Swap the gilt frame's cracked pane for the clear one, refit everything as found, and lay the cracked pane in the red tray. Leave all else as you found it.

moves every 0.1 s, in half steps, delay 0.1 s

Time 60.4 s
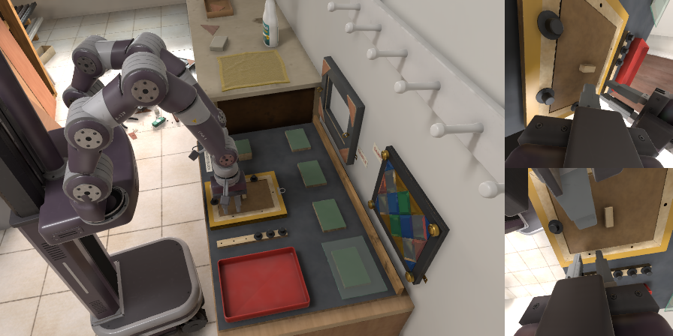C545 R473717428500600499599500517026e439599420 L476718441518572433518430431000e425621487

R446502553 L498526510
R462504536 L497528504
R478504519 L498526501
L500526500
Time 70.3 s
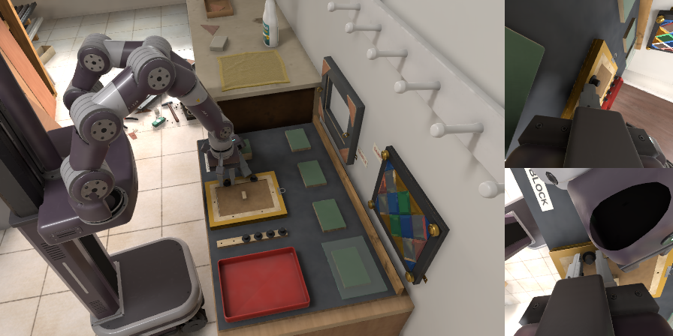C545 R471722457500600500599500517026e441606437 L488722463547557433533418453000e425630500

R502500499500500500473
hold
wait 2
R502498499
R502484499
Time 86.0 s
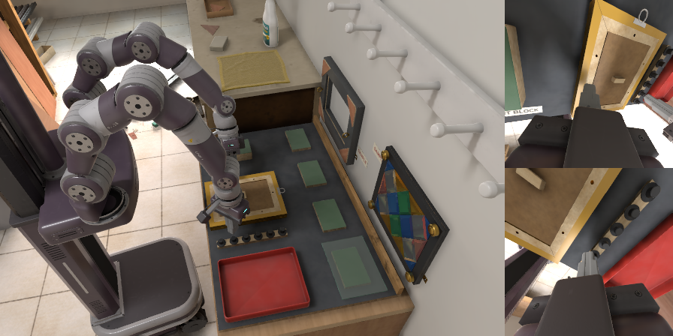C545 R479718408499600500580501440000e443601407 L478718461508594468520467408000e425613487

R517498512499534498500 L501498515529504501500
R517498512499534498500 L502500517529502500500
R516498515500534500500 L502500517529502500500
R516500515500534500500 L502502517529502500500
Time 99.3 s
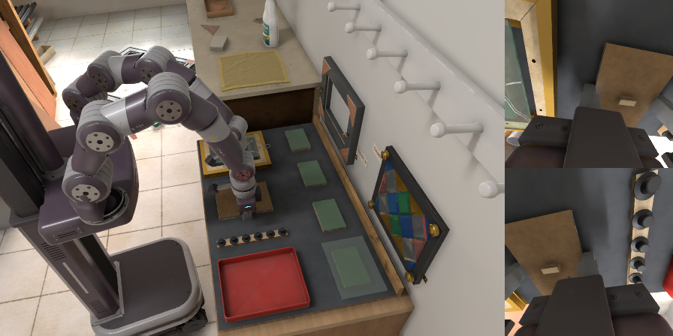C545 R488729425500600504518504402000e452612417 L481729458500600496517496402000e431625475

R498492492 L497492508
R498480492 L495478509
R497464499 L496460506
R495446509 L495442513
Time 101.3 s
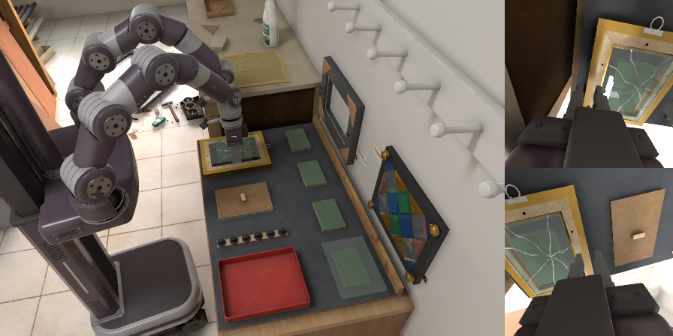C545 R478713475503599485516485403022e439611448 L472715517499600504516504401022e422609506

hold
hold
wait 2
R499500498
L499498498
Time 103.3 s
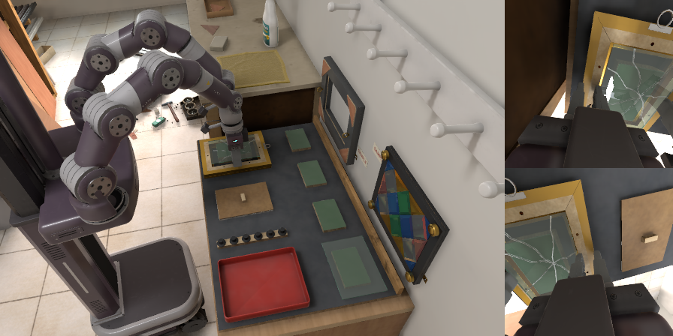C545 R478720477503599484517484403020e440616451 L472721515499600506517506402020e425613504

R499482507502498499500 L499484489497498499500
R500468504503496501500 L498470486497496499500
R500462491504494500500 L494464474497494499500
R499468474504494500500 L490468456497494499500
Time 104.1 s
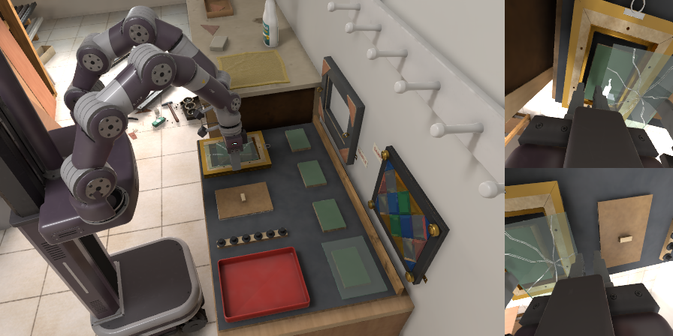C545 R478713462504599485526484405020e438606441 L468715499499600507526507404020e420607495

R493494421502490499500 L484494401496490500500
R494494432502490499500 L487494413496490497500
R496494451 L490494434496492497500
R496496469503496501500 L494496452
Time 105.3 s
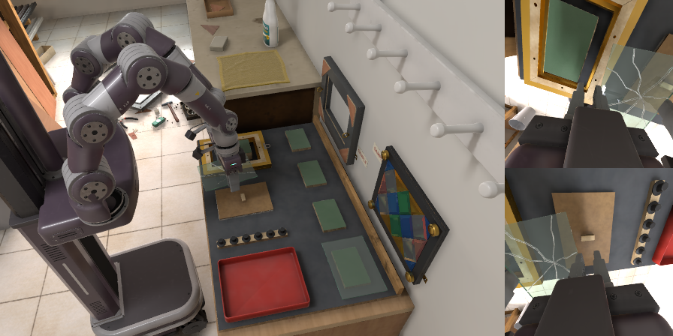C545 R479712440505599484532483407020e439601427 L466714476498600506532506405020e421606481

B502455486
R500498500 B502446484
B502439482
B503434480
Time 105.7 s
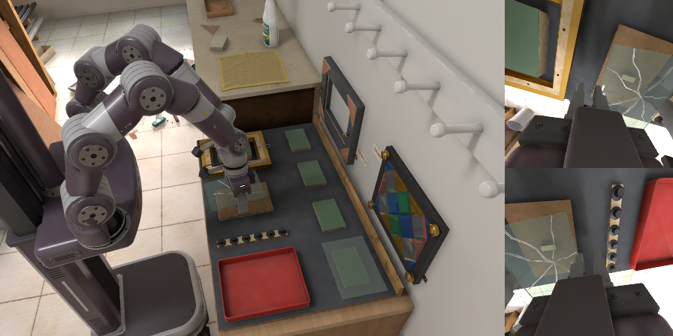C545 R486713415504599484528484405020e446601404 L475714451498600506528507404020e430606458

B503432479
B503431479
B503433480
B503436481
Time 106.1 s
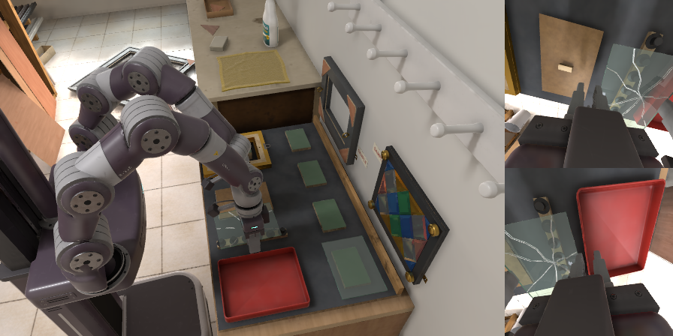C545 R495713381503599484522484404020e453601372 L486714418498600507522507403020e441606428

B502443483
B502451485
R497496512502500499500 B502460488
B502471491
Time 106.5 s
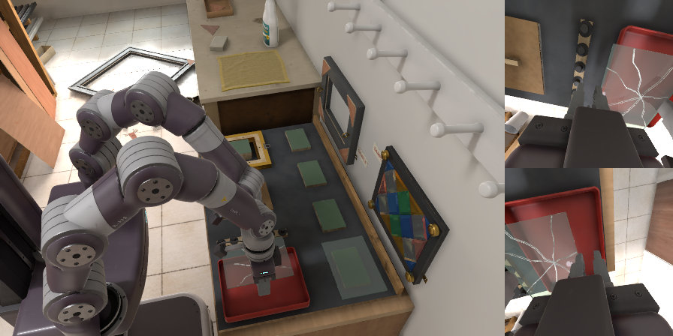C545 R499713355503599484518484403020e458601349 L492714392499600507518507402020e448606405

B501483495
hold
hold
hold
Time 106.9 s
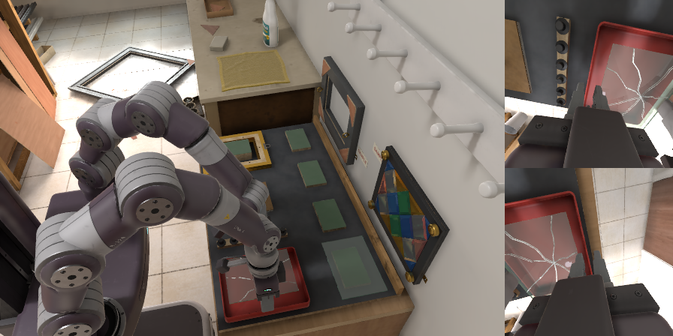C545 R500713350503599484517484403020e458601344 L493714388499600507517507402020e449606400

hold
hold
hold
R499496507
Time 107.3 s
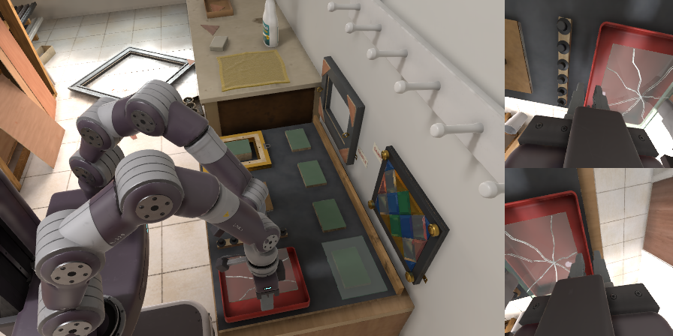C545 R500713350503599484517484403020e459601344 L493714388499600507517507402020e449606400

hold
hold
hold
R499508507 L503506492
R501520506 L502520490
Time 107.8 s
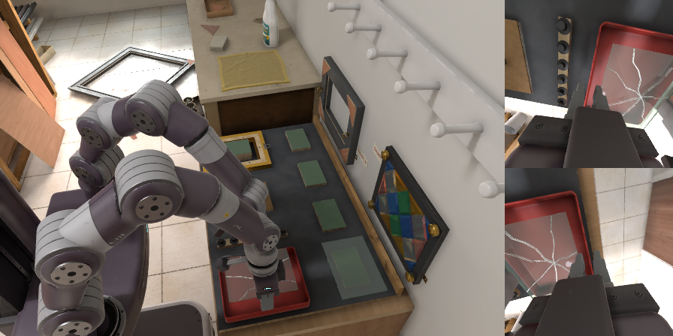C545 R500713350503599484517484403020e459602344 L493714388499600507517507402020e449606400

R501534506 L502534490497498499500
R501542506 L503540492
R499544507 L501542493
R499540507 L501538493
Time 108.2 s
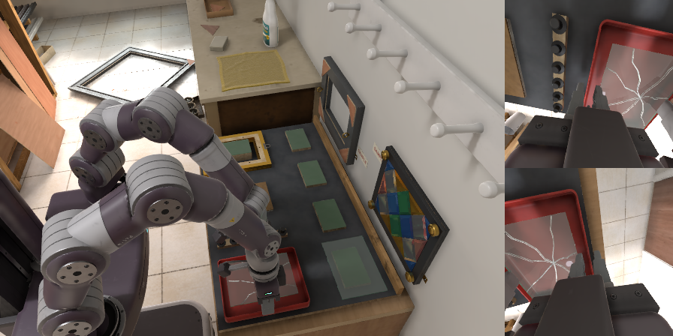C545 R501721350502599484517484403020e463607346 L494722387498600507518507402020e453612399

R499528507 L501528493
R499518507 L501518493
R499506507 L501506493
hold
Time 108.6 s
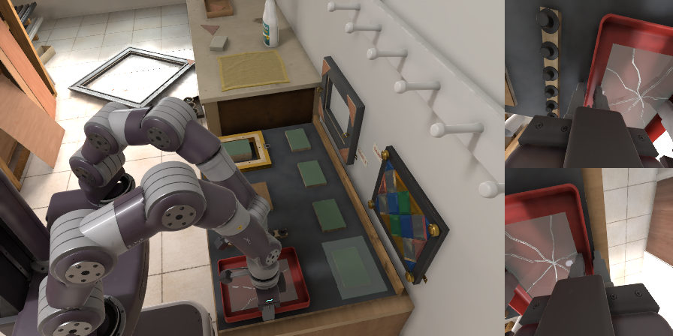C545 R501727350503599484517484403020e466610347 L494728387499600507518507402020e455615398

hold
R499498503 L499498498
R501496497 L497496504
R500494496 L497494508
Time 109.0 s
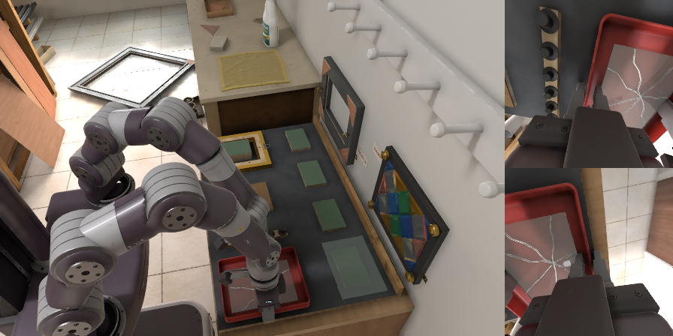C545 R501727349503599484517484403021e466610346 L494728388499600506518506402022e455614398

R501490493 L498490510497500499500
R499474494 L497474508
R501458497 L500458504
R510448502 L508444503
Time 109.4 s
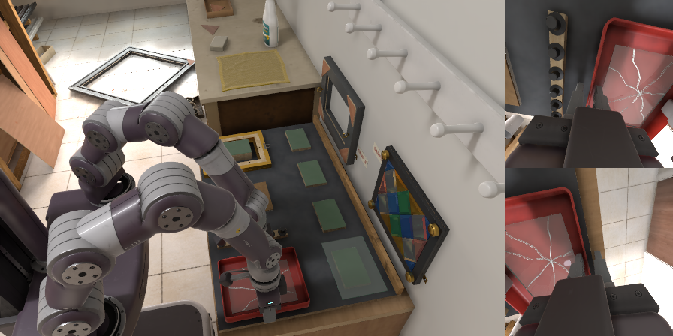C545 R502722348503599485517485403022e464607344 L494723389500600505518505402022e453611400

R527450505500498500478 L523444507500500500478
R559466507 L554462516
R585486510501500497500 L581484525501500497500
R606498513502498486500 L603496530499500489500
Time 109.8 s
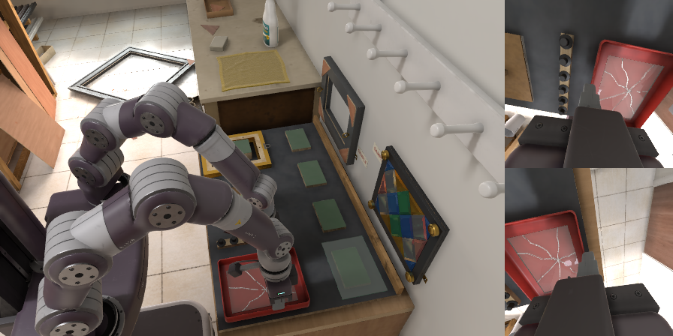C545 R513715350504599486518485403000e466607344 L504715392500600505518505402000e455611403

R615500513503496474500 L612498530499500480500
R617496513502494468500 L615496531501500475500
R618496514503492465500 L615496531500498473500
R619496516503492465500 L618498532500498473500
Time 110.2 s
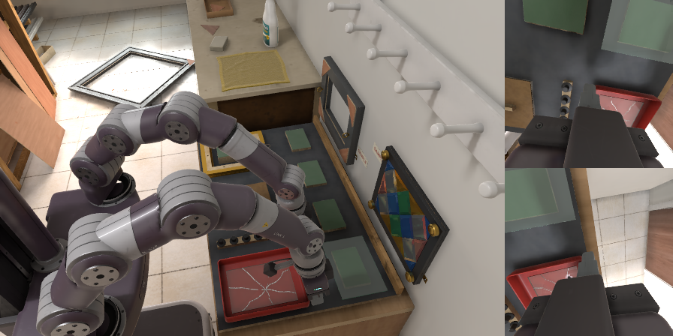C545 R537715353523597488518484403000e473614344 L528715398514599505519502402000e463619407

R619498516503494465500 L618500532500500473500
R612500515504494467500 L608504530500500473500
R597506513503494470500 L590512526499500476500
R566514508504494476500 L559522516499500480500
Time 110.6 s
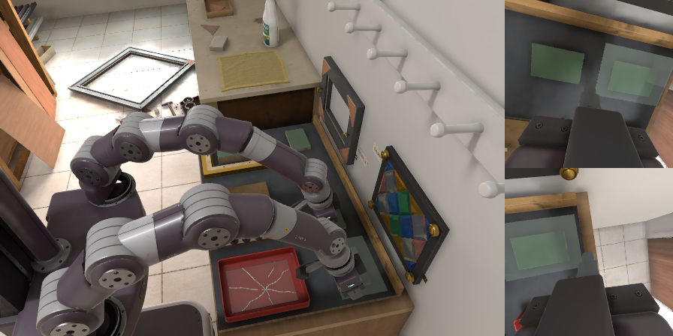C545 R560715356543590492519482403000e479624345 L550716405530595505519499402000e470631410

R536522505503496483500 L530528508500500487500
R512516503502498490500 L510520502
L502506499500500496500
hold
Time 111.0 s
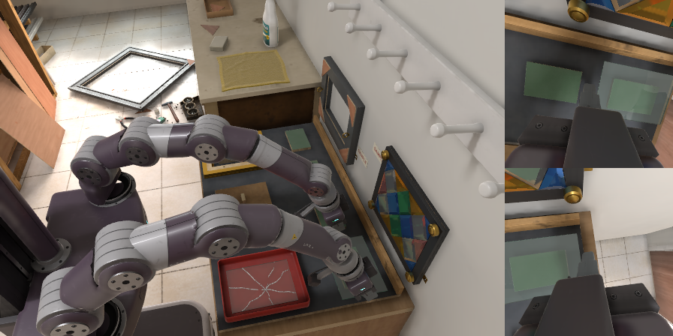C545 R565719356550587494519482403000e481629345 L554721406535593505519498402000e471636411

L498498501
hold
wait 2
R498508501 L504508494
R501520502499502498500 L511518490
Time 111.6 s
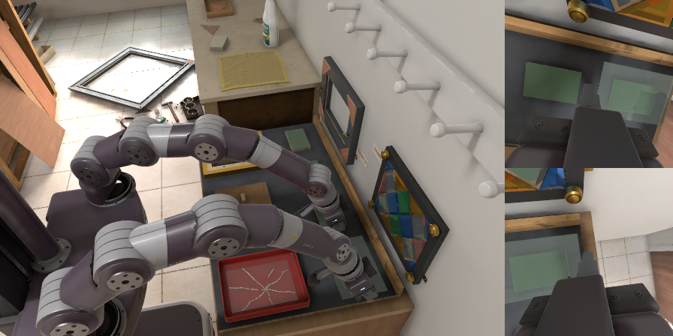C545 R565719356550586494519482403000e481629345 L554721406536593505519498402000e471637410

R503528501 L512526492500502500500
R501524502500502500500 L505526496
R498512505500502500500 L499518494
R496502511 L497504490
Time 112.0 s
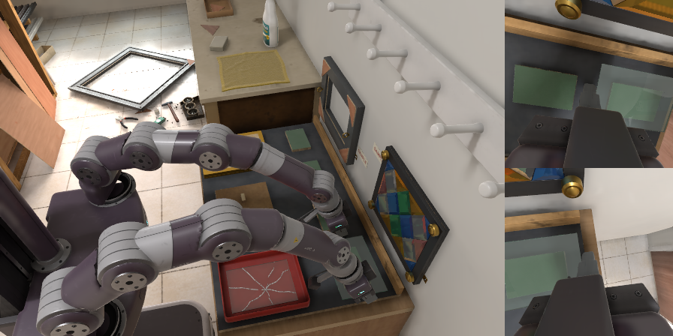C545 R566724357550586493518482403000e482633346 L556726404536593505518498402000e473642410

R495498513 L500498487
R494498516 L501498484
R495498513 L500498487
R497494512 L500496487
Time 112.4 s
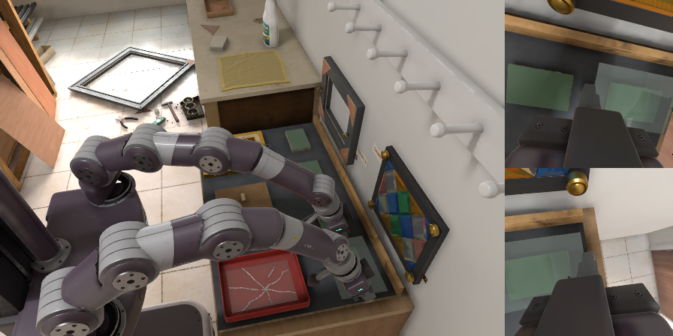C545 R565724359550586492517481403000e482634347 L556726402536593506519499402000e473643409

R496480511 L499482489499502498500
R497464512504496498500 L497466490497500499500
R499452516504486498500 L484450490497490499500
R501450521503476501500 L469448491496476497500
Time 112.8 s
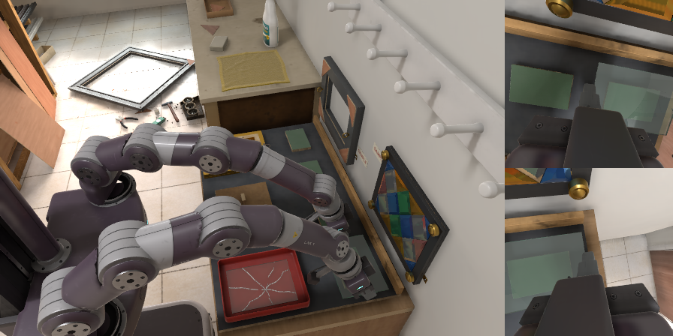C545 R565720359551586492518481404000e481630347 L556723402535593507519500402000e472639408

R494458529503468501500 L453456494496468497500
R485472538504462500500 L438470496497466499500
R477486544504460500500 L430482498497464499500
R473494546504460500500 L428488499497462499500
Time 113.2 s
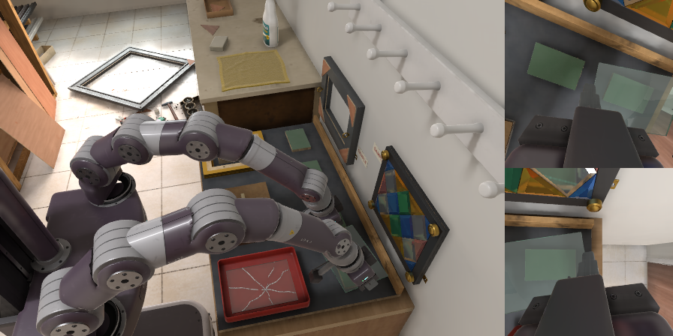C545 R565714363551586504540480410000e480624345 L545716403533593515541500409000e466626406

R470498548503462501500 L430492498496462497500
R468496549503462501500 L431492495496464497500
R466496550504460503500 L433494495497464499500
R464498550504460503500 L435492494497464499500
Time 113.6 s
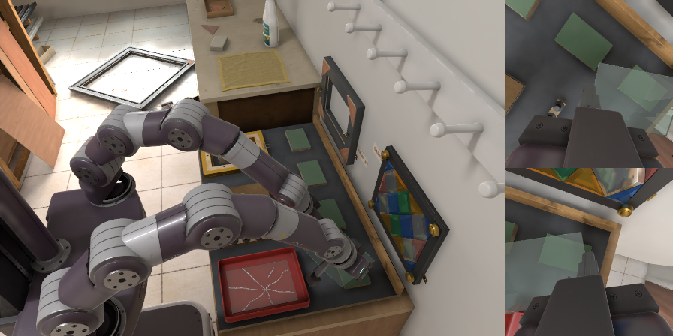C545 R560713371549586517562480424000e478621345 L530716405529593523564500423000e459618404

R463500551504462503500 L437492493496462497500
R461500552504462503500 L440492491496464497500
R456500552502460504500 L440494491498464496500
R454500553502460504500 L442494490498464496500
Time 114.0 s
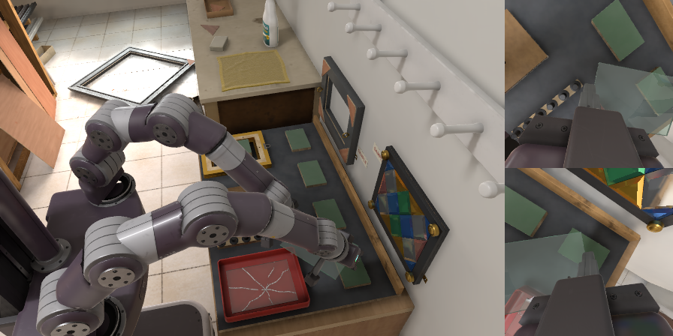C545 R554713380543586529580480443000e476621346 L516716404521593530582500443000e454614402

R453500554502462504500 L444492489498462496500
R452500552503462505500 L448492489498462496500
R449500551503460505500 L450492489498464496500
R447500552502460504500 L450494489498464496500
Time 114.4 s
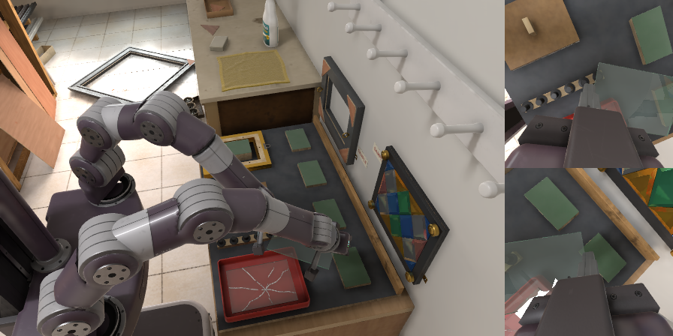C545 R547713389533586539592480466000e475622348 L503715403512593535594500467000e450611399

R444500554500460504500 L452494488497464495500
R440502551500462504500 L455494489497464495500
R438502547501468506500 L455494495498470496500
R437502539503476505500 L456494501498478496500
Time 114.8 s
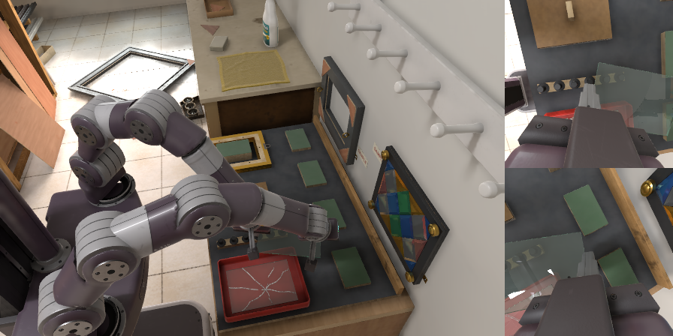C545 R538713399523586546597479491000e473622352 L492715401504593537600499492000e447609398

R443500530502486504500 L463494507498488496500
R453500518500494504500 L473494509
R467500509 L489494505
R479502503500498504500
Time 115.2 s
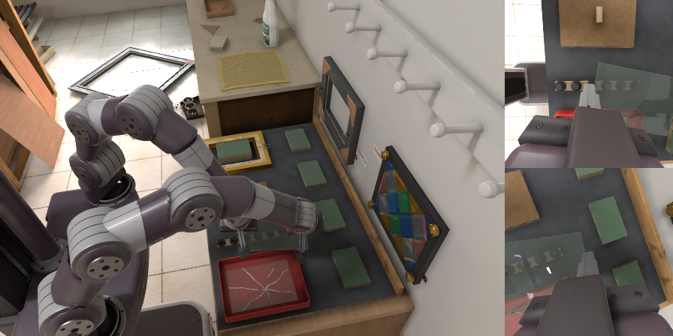C545 R530713405518586547598480498000e470620354 L484715403501593537600499500000e443607399

hold
hold
L508494498
B500504501
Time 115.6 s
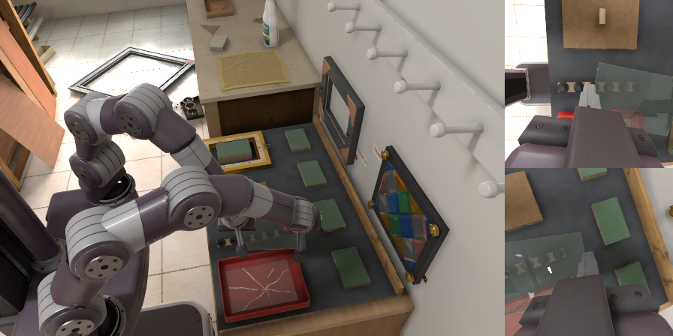C545 R529713405518586548598480499000e470620354 L483715403500593537600500500000e443607399

B499514504
R487502502 B498526508
B497538512
B497548515
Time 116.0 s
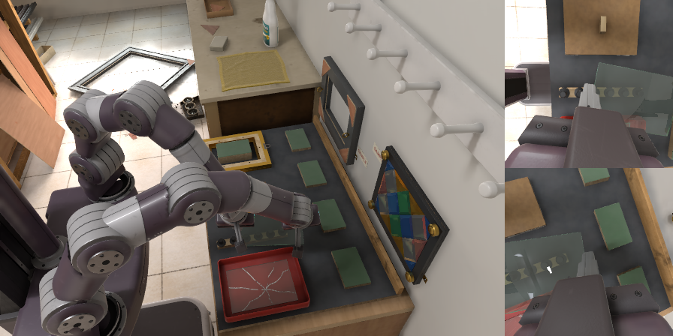C545 R527713413518586548598480500000e468620364 L481715411499593537600500501000e440607409

B496556517
B495562519
B495566521
B495568522
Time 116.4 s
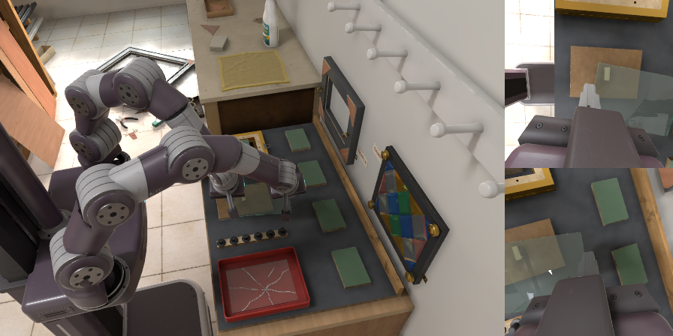C545 R519713444515586549598480505000e462620393 L473715439498593537600500507000e432607436

B495568521
B495566520
B495561519
B496554517
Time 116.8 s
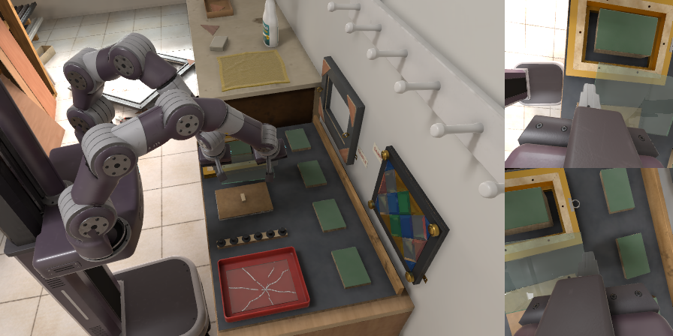C545 R507713479512586549597480511000e453620424 L461715472495593536599500513000e421607465

B497545514
B497535511
B498524508
B499512504
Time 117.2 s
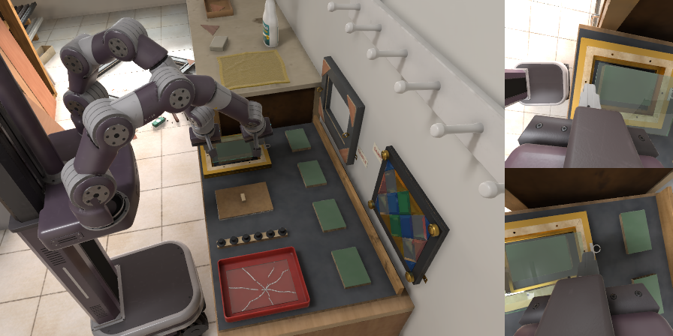C545 R498713501510586550597480515000e447620441 L453715492494593536599500516000e414607481

hold
hold
hold
hold
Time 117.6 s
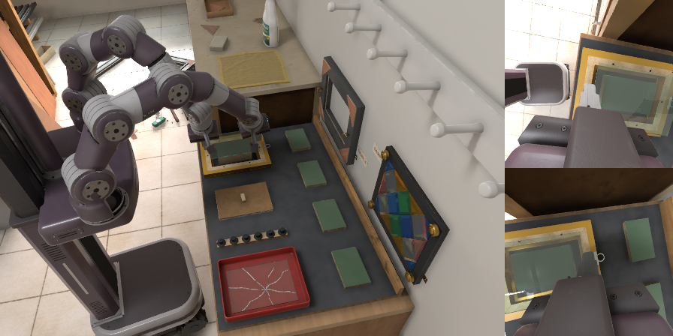C545 R497713502510586550597480515000e447620442 L452715493494593536599500517000e413607482

hold
hold
hold
R490510498 L513504500
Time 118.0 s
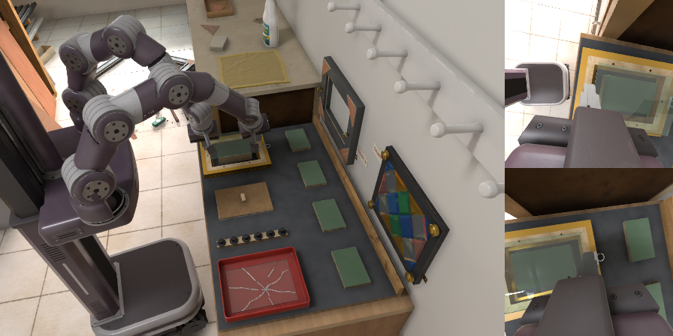C545 R497713502510586550597480515000e447620442 L452715493494593536599500517000e413607482

R492518502 L514512502
R492526502 L514520502500500496500
R491528500500498504500 L512520503
R488524499 L512516501
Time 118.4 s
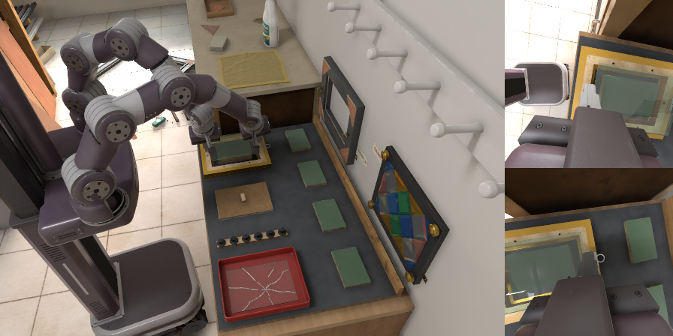C545 R498716503510586550597480515000e449623443 L453719493494593536599500517000e416610482

R488518499 L511510499
L509504500
R488506497 L509500500
hold
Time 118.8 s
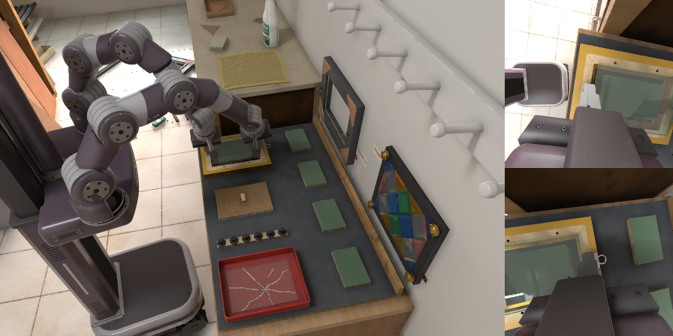C545 R498719503510586550597480516000e449625443 L453721494494593536599500517000e417611482

hold
R495502498 L502498499
R502500499 L496496497
R506498499 L489494496
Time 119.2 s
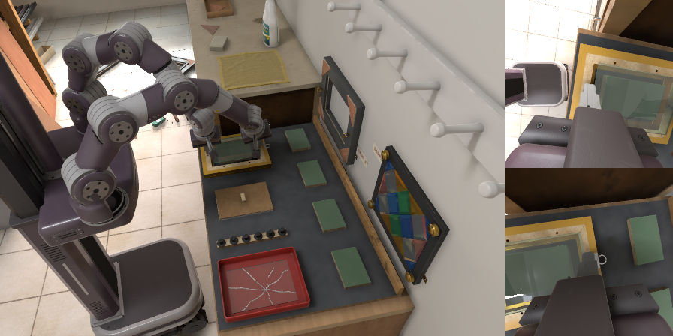C545 R498719503509586550597481516000e450626443 L453721493495593536599499517000e416610482

R508494498 L488490497
R504478494 L491480495
R500468487 L499470494500502500500
R494472469499506503500 L507470488498510501500
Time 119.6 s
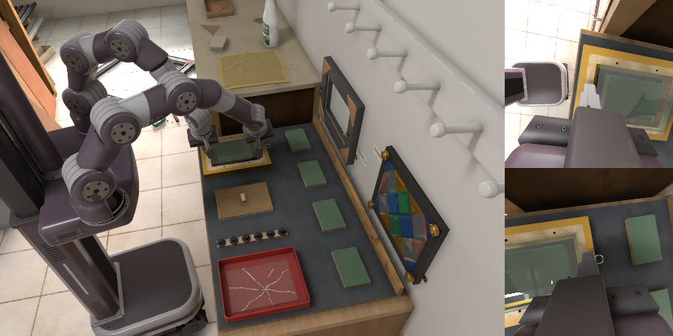C545 R500717502508586550597482516000e450624442 L451718493496593536599498517000e413608481

R491484453496516506500 L515480481495522503500
R490492443495526507500 L520490477493530503500
R489498436492532511500 L525496473491534504500
R488498435493536512500 L526498470492536506500
